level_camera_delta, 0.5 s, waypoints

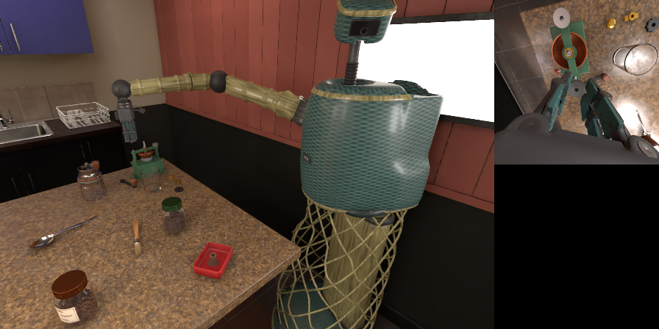R -576 418 1249, 0 100 0, 24 0 -97, 27. Base. Camera 637, 0 41 91, 100 0 0

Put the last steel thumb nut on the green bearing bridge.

R499530502501497500473 B500500500
